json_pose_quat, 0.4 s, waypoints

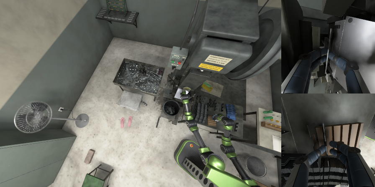R 589 267 756, -7 7 -100, -89 -45 3, 7, tips 0 -13 146, 12 12 146, -12 10 147. L 717 802 804, 90 29 -33, -31 -10 -94, 0, tips 0 7 145, 12 -7 147, -12 -7 146. Base. Camera -38 898 2167, 21 27 -94, 61 -79 -9
{"right": {"position": [0.589, 0.267, 0.756], "rotation": [0.014, -0.851, 0.523, 0.048], "gripper": 0.007, "thumb": [0.000, -0.013, 0.146], "index": [0.012, 0.012, 0.146], "middle": [-0.012, 0.010, 0.147]}, "left": {"position": [0.717, 0.802, 0.804], "rotation": [0.469, -0.660, 0.479, -0.340], "gripper": 0.000, "thumb": [0.000, 0.007, 0.145], "index": [0.012, -0.007, 0.147], "middle": [-0.012, -0.007, 0.146]}, "base": [0.000, 0.000, 0.000]}

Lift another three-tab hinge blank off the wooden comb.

{"right": {"position": [0.592, 0.268, 0.756], "gripper": 0.002, "index": [0.012, 0.005, 0.146], "middle": [-0.012, 0.004, 0.147]}, "left": {"position": [0.710, 0.800, 0.804], "gripper": 0.009, "thumb": [0.000, 0.015, 0.145], "index": [0.012, -0.014, 0.146], "middle": [-0.012, -0.015, 0.145]}}
